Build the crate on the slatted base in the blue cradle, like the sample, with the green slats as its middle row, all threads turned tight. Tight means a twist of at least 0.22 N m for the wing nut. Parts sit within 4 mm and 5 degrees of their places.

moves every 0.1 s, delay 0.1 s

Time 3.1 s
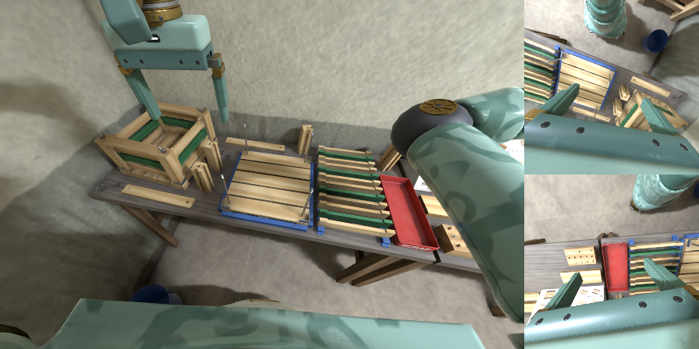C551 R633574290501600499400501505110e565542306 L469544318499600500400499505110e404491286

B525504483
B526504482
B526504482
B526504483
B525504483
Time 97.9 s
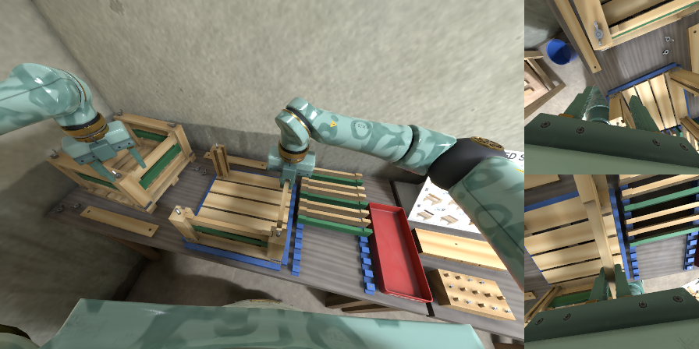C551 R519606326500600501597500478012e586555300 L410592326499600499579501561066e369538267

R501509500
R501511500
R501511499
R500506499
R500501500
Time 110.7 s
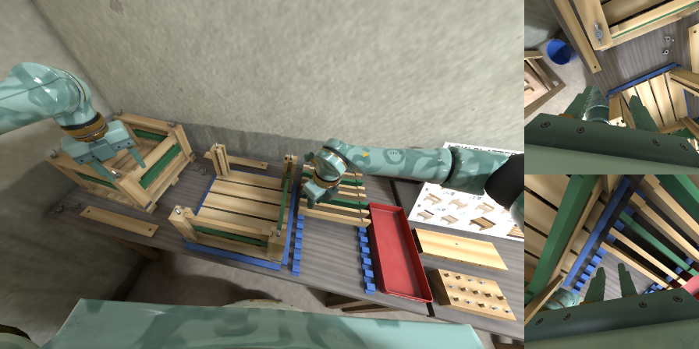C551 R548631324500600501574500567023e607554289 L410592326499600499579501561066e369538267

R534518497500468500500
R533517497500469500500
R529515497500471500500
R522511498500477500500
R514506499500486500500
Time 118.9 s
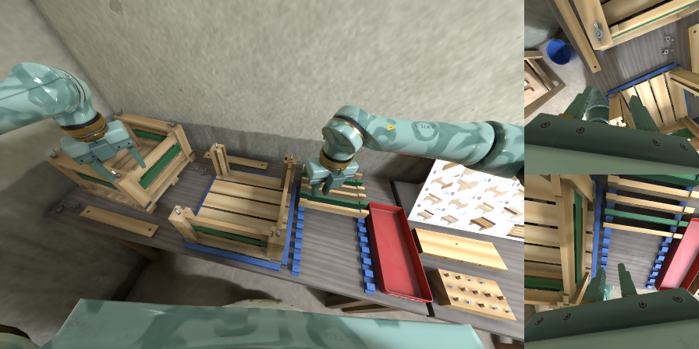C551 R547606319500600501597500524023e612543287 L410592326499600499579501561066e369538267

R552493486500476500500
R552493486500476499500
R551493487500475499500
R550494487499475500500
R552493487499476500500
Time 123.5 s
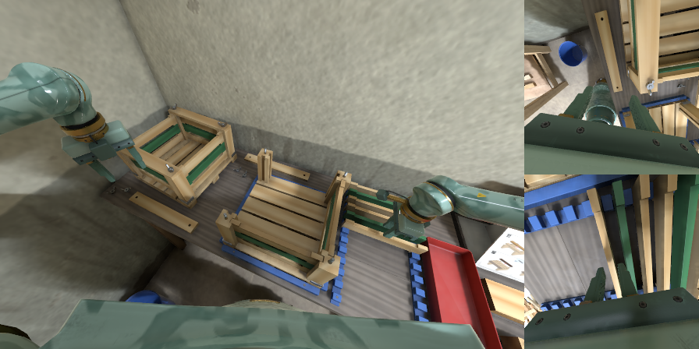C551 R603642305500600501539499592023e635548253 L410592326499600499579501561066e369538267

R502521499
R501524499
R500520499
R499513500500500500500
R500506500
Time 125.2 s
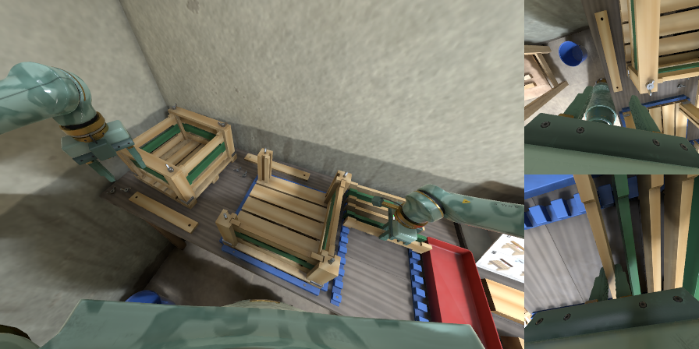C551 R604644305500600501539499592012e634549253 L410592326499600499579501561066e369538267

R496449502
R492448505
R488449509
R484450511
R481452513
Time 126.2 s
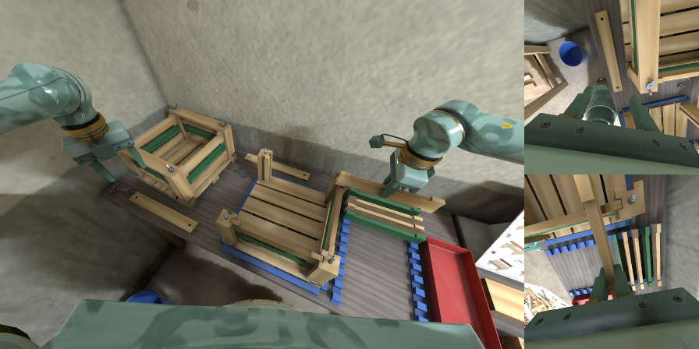C551 R581602321500600500540500592012e628536268 L410592326499600499579501561066e369538267

R457493531
R457493531
R457493531
R456494531
R456495531
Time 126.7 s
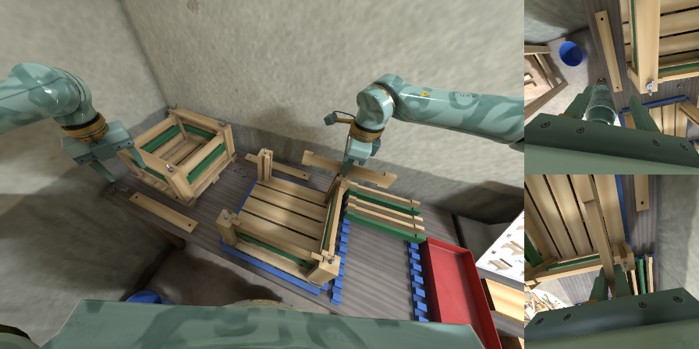C551 R557598339500600500540500592012e609535290 L410592326499600499579501561066e369538267

R457496531
R461499529
R466504525
R478513516
R490519508
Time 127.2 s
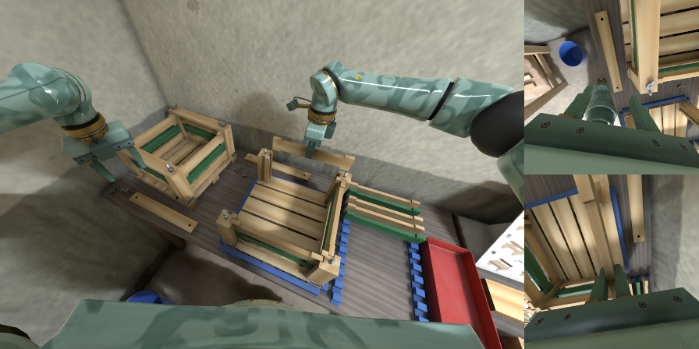C551 R537600353500600500540500592012e587537301 L410592326499600499579501561066e369538267

R497515504
R500509501
R501504500
hold
hold
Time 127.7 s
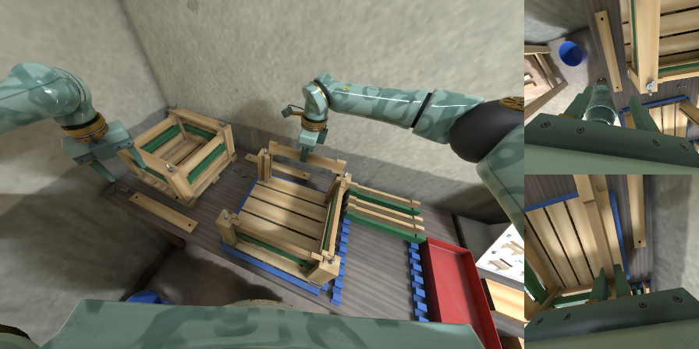C551 R536605354500600501540499592012e586540302 L410592326499600499579501561066e369538267

R500499499
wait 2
R500504500
R501509500499500500500
R501512499
R500510500
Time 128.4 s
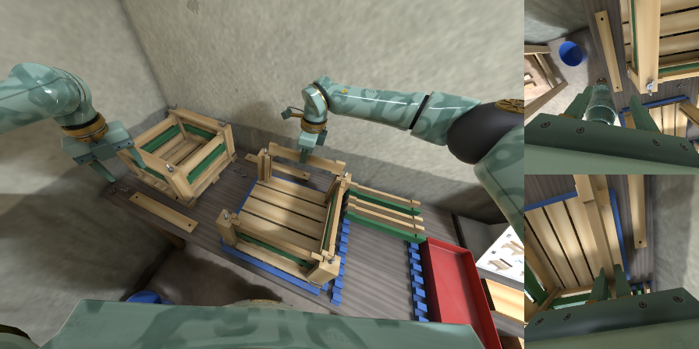C551 R537608354500600500540500592012e585542302 L410592326499600499579501561066e369538267

R500506500
hold
hold
R500499499
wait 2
R500508500
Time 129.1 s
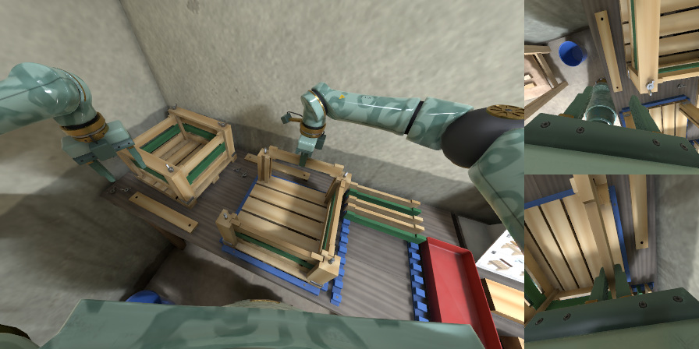C551 R537610354500600500540500592012e585543302 L410592326499600499579501561066e369538267

R500517500
R500525500
R500530500
R500533499
R500533499
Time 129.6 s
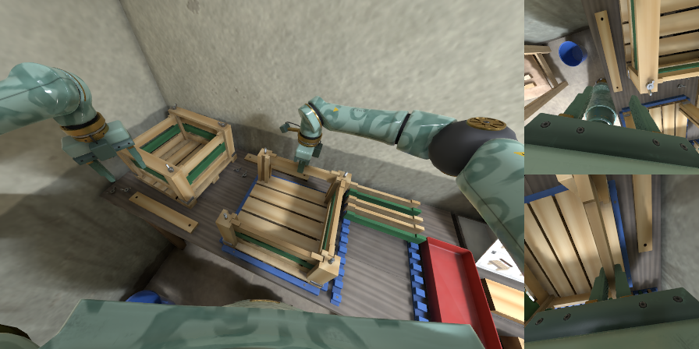C551 R537623354500600500540500592012e582551302 L410592326499600499579501561066e369538267

R500533499
R500532500
R500530500
R500526500
R500519499
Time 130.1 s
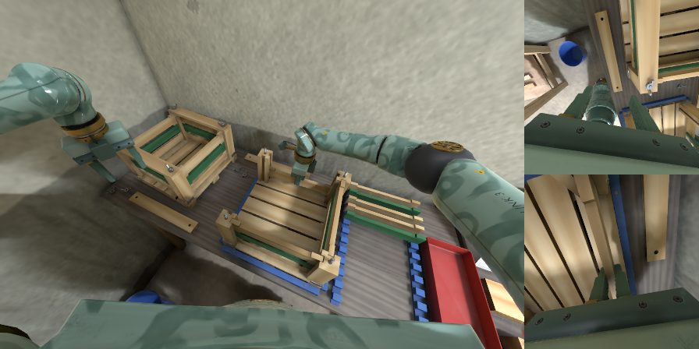C551 R537641354500600500540500592012e577561301 L410592326499600499579501561066e369538267

R500511499
R500505500
R500501500500500500514
hold
hold
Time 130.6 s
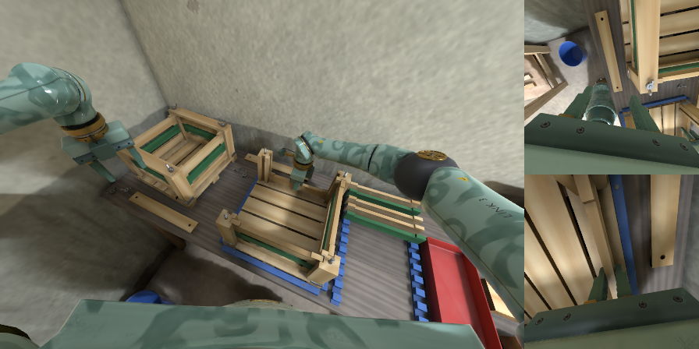C551 R536645354500600500539500592026e576563300 L410592326499600499579501561066e369538267

hold
hold
hold
hold
R501491500
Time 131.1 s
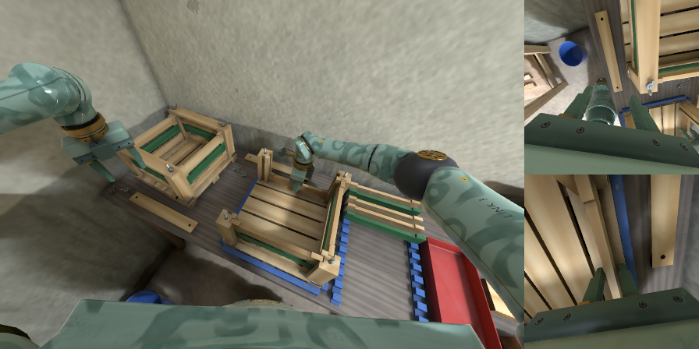C551 R537645354500600500539500592026e576563300 L410592326499600499579501561066e369538267

R501481499
R505469497
R511460493500500500497
R520457489
R526458485
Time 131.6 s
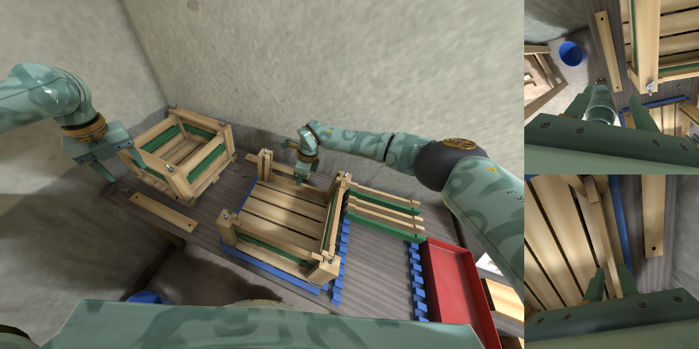C551 R540630353500600501539499592023e588552300 L410592326499600499579501561066e369538267

R530459483
R531459482
R530460481
R531462481
R535471479
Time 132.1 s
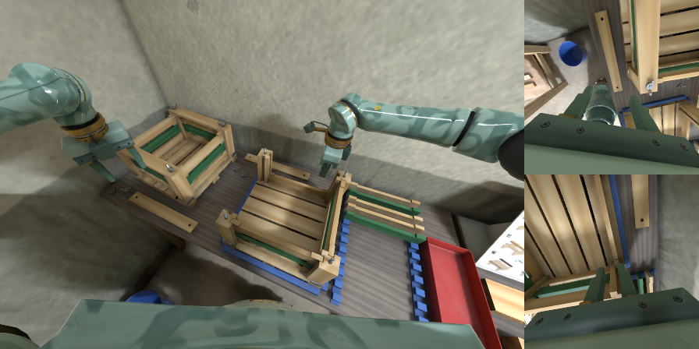C551 R556608343500600501539499592023e607538291 L410592326499600499579501561066e369538267

R538484478
R541499477500499500500
R541514476
R537526478
R534533480
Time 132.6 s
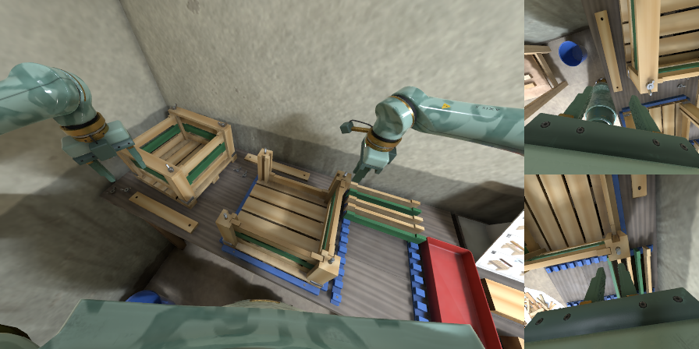C551 R577607331500600501539499592023e624538275 L410592326499600499579501561066e369538267

R533535481
R533537480
R532536481
R533536481
R531535482
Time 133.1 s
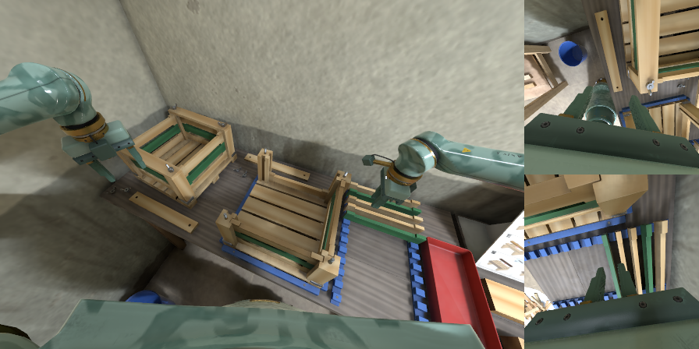C551 R595627320500600501539499592023e631545262 L410592326499600499579501561066e369538267

R529532483
R522524486
R514515491
R507507496
hold
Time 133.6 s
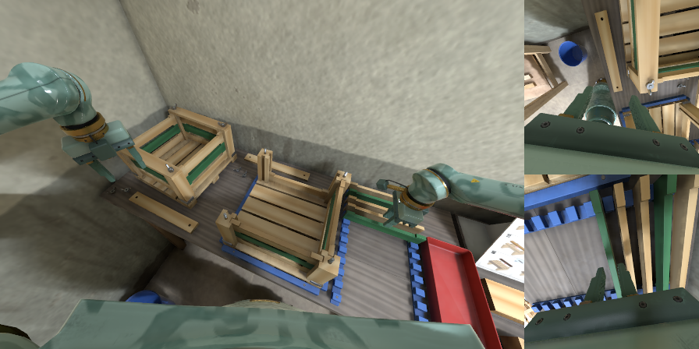C551 R607640313500600501539499592023e633549256 L410592326499600499579501561066e369538267

R500500500
hold
R500500500500501500500
R500499500
R500500500
R500507500
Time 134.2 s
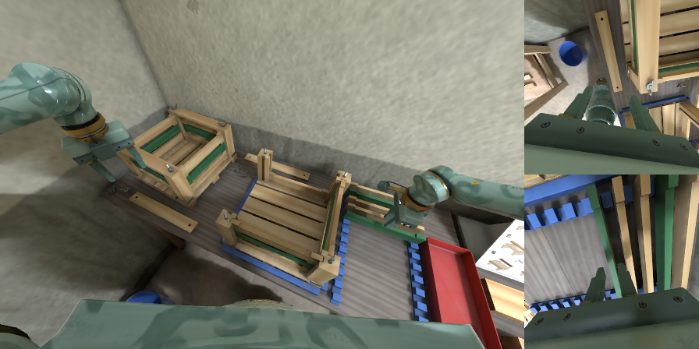C551 R607640313500600501539499592023e633549256 L410592326499600499579501561066e369538267

R500515499
R500520499
R499523500
R499519500
R500514500
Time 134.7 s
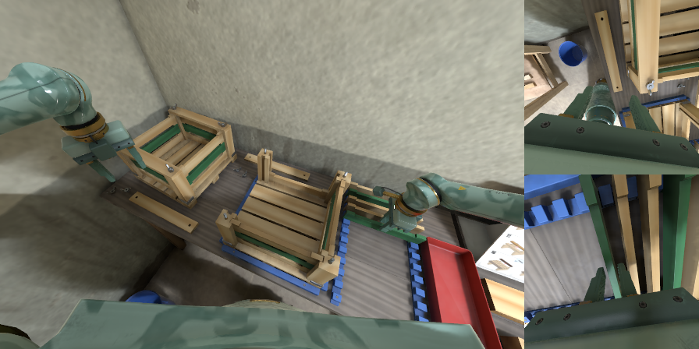C551 R607650313500600500539500592023e631553259 L410592326499600499579501561066e369538267

R500507500
hold
hold
R500499499501500500477
hold
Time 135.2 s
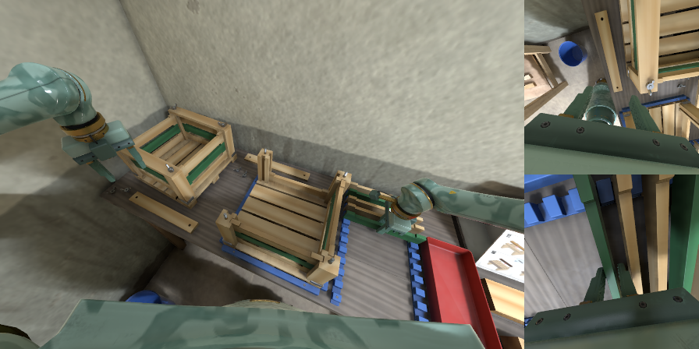C551 R607653313500600501539499592016e630554260 L410592326499600499579501561066e369538267

hold
R500500500
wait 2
R500492500
R500482500
R501469500
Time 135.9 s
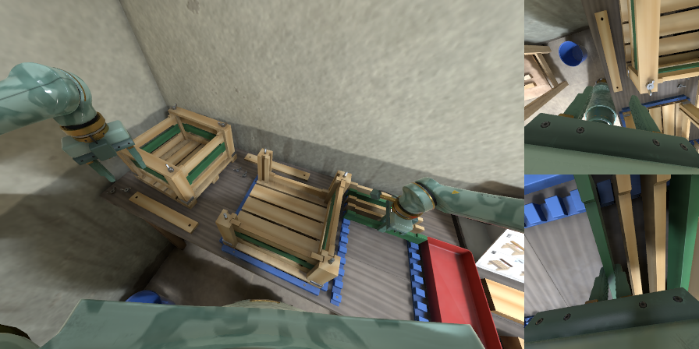C551 R607649313500600502539499592012e631553258 L410592326499600499579501561066e369538267

R500459499
R498452501
R496449502
R493450504
R489451505
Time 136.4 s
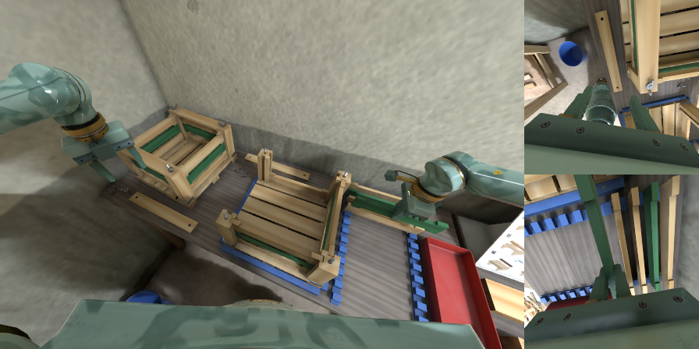C551 R606624314500600502539498592012e635544252 L410592326499600499579501561066e369538267

R487451507
R485452508e497483510
R478458513e494484517
R470466517
R463479521
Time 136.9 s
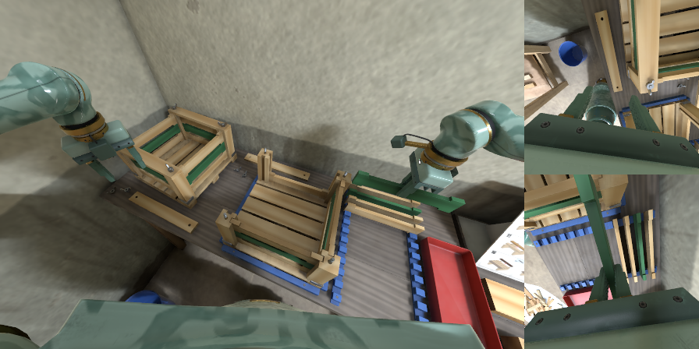C551 R595600320500600502540499592012e633536259 L410592326499600500579501561066e369538267

R458490524
R456496525500500500500
R456499525
R455500525
R456500525
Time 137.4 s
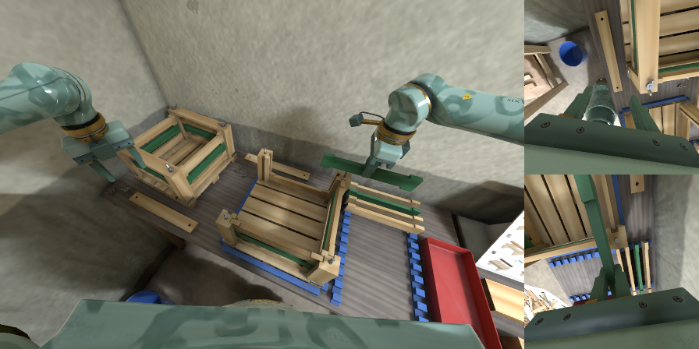C551 R571597334500600501540499592012e618535281 L410592326499600499579501561066e369538267

R457499525
R456499525
R456500525
R457500524
R461503522
